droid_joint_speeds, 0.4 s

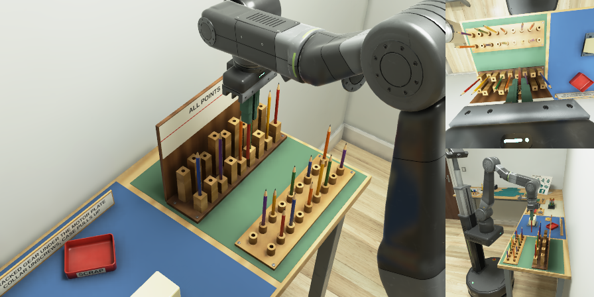R joints -1 26 75 0 79 -12, 547 -54 241, -1 0 -100, -23 97 0, 6. Torso joints 456. Base. Camera -34 456 890, 57 -44 -69, -61 -79 -1

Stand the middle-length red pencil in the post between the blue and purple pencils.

[-0.28, 0.24, -0.15, 0.00, -0.09, 0.28, 1.00, 0.000, 0.000, 0.000, 0.000]
